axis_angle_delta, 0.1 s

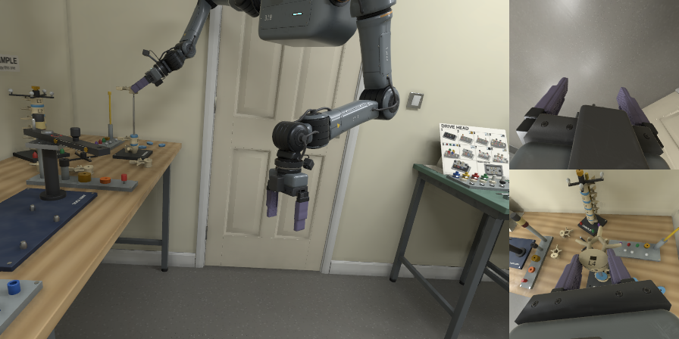R 365 -579 1118, 74 -21 -64, -28 -96 0, 48. L 273 301 884, 0 11 -99, -5 -99 -11, 94. Base. Camera 789 771 1213, -62 -73 -29, -78 62 11

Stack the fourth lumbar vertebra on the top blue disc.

right position: 0.0 0.0 -0.6; gripper: 3.8
left position: 0.0 0.0 0.0
base: 0.0 0.0 0.0
